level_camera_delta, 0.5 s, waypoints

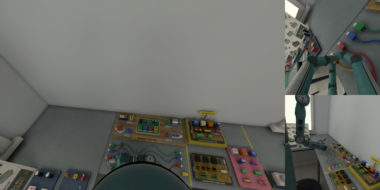R -190 793 171, -81 58 9, 59 81 5, 6, tips 0 -1 146, 14 8 151, -14 8 151. Base. Camera 844, 0 74 67, 100 0 0

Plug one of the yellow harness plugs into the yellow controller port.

R527430531543476462494t500505497i475487483m523486484 B500500500
